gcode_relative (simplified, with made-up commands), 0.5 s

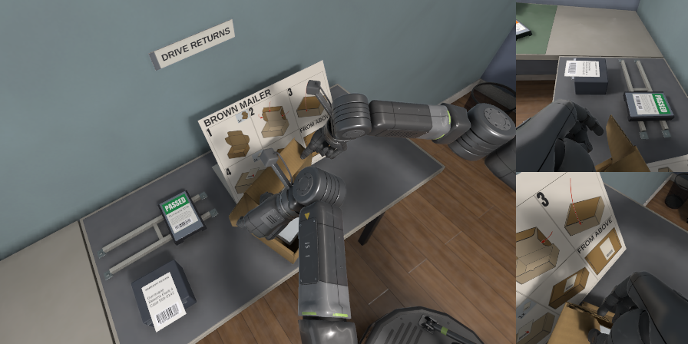R 682 -90 1019, 41 43 -80, 2 -88 -47, 7, tips 15 33 124, 15 67 125, 7 43 72, -10 41 65, -22 39 58. L 691 123 1021, 57 -29 -77, -14 -96 26, 37, tips 14 -10 124, 15 -82 125, 6 -43 75, -10 -40 66, -21 -39 59. Base. Camera 435 330 1644, 41 -39 -82, -77 -64 -8

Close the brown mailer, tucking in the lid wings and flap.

T1 G91 G1 X-0.1 Y0.4 Z0.1 A0.0 B0.0 C0.0 S6.9
T2 G91 G1 X16.7 Y15.4 Z4.6 A5.1 B-7.4 C-16.1 S49.9
T2 M100 (thumb) 0.5 7.3 0.1
T2 M100 (index) -0.1 -9.1 0.1
